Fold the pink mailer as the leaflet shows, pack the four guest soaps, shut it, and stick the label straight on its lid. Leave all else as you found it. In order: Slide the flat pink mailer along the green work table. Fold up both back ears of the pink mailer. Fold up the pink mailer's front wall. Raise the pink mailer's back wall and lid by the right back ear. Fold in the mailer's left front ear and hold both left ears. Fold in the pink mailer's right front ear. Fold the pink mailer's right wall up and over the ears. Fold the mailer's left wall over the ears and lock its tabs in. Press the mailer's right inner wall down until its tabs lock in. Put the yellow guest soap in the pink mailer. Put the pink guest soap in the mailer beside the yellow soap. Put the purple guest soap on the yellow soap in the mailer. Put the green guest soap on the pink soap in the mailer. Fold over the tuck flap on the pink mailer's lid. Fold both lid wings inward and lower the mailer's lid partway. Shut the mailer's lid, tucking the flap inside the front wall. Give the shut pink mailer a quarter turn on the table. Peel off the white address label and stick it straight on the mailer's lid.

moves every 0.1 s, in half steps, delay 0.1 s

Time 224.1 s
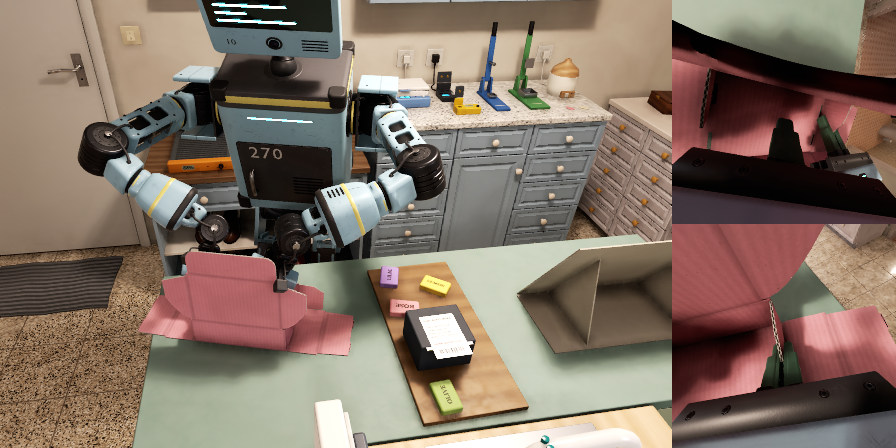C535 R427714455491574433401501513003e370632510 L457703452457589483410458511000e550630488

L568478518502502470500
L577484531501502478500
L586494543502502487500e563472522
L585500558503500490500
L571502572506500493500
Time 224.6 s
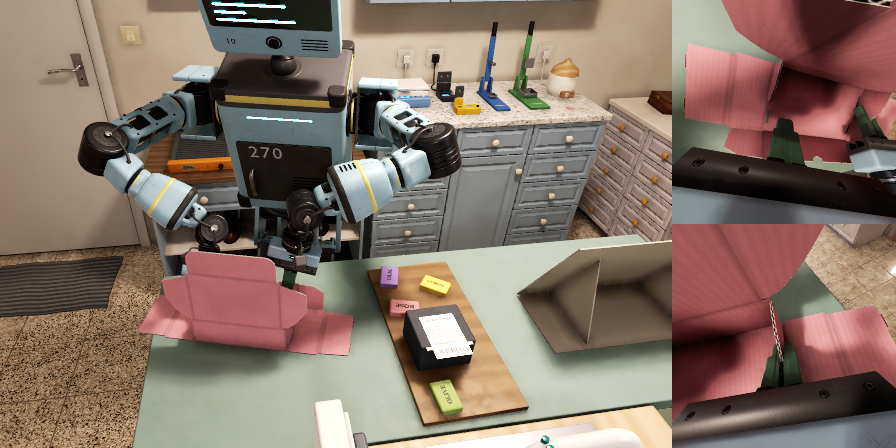C535 R427714455491574433401501513003e370632510 L479696459481597485402483513000e559619492

L552510583513502495500
L537524589518504496500e536502517
L524554576520504497500e514520503
L511576547518502498500e495540491
L503576497512500498500e486544486
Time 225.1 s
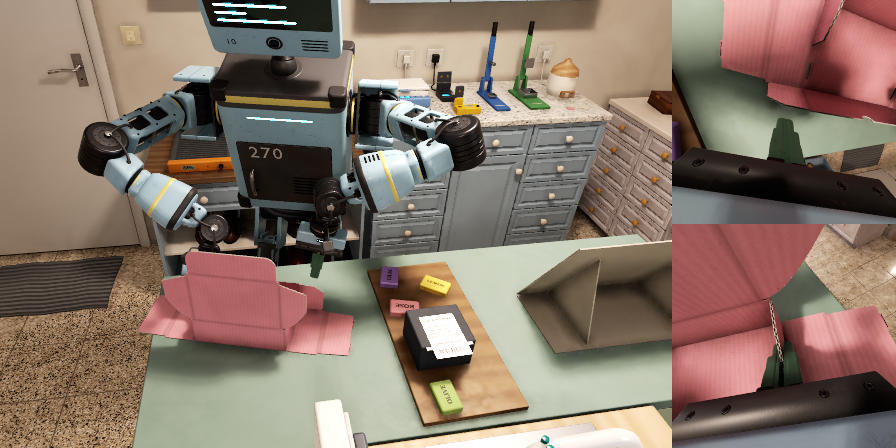C535 R427714455491574434401501513003e370632510 L493702481485599496402486513000e571619497

L499556451e480534486
L500532436e483522489
L503512433e487512494
L497502433e482508492
L487502435e472508489
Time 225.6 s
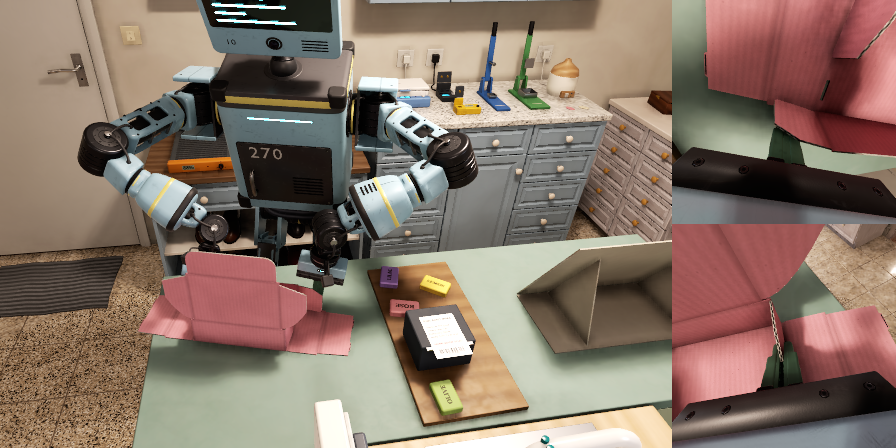C535 R427714455491574434401501514003e370632510 L493714472486599502402486512000e567627494

L471504445e462512484
L457500452500500500500e451510482
L447502471e446510481
L437502485e445506484
L438502506e451504488
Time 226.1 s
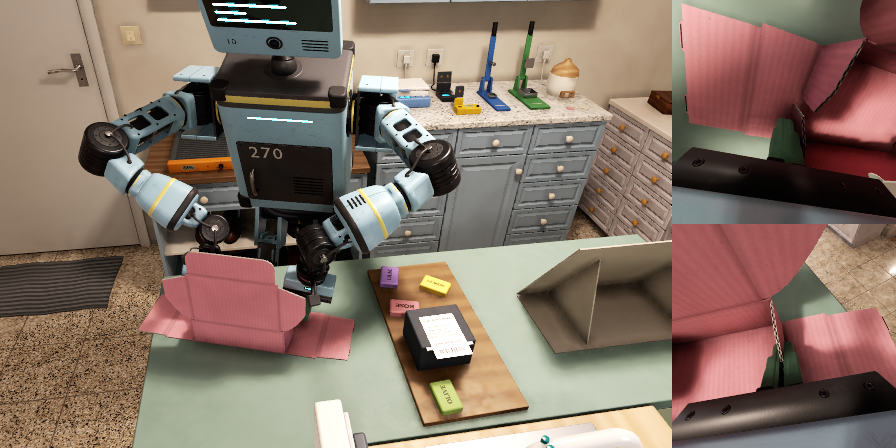C535 R427714455491574434401500514003e370632510 L485714458486599502402486512000e556630489

L442500521e459500492
L454502538e471496496
L468502546e484494497
L481500530e493494498
hold
